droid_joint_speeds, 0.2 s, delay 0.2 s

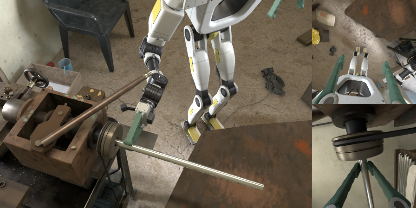R joints 7 20 26 110 23 -24 105, 491 -750 1098, 70 -71 0, 0 -1 -100, 23. L joints 163 3 -97 104 -69 51 -162, 355 -17 1349, 0 0 -100, 0 -100 0, 124. Torso joints 530. Camera 1008 -881 2025, -55 26 -80, 44 90 -1

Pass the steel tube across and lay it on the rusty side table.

[0.28, -0.16, -0.25, -0.03, 0.22, -0.01, -0.36, 1.00, 0.00, 0.00, 0.00, 0.00, 0.00, 0.00, 0.00, 0.00, 0.000]
